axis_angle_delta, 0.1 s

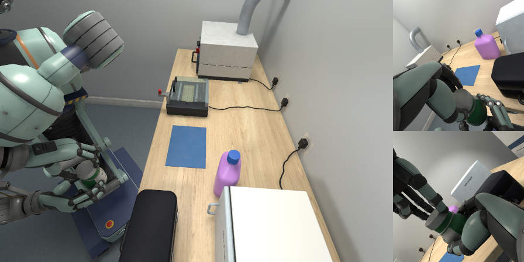R 427 15 184, -17 98 -3, 99 17 2, 53, tips 14 12 124, 24 80 125, 6 80 125, -10 43 56. L 428 11 247, -1 18 -98, -5 -98 -18, 44, tips 16 -17 124, 24 -74 125, 7 -76 125, -10 -44 56. Camera 804 54 697, -47 48 -74, 67 74 5

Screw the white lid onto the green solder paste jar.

right position: 0.0 0.0 0.1; gripper: 3.8; thumb: 0.7 4.8 -1.6; index: -0.2 -2.4 -0.5; middle: -0.1 -2.4 -0.8; ring: 0.0 0.0 0.0
left position: 0.0 0.5 -0.1; rotation: -1.00 -0.08 0.00 2.3; gripper: 2.9; thumb: 0.3 -3.4 -1.0; index: -0.3 1.7 -0.4; middle: 0.0 1.9 -0.6; ring: 0.0 0.0 0.0
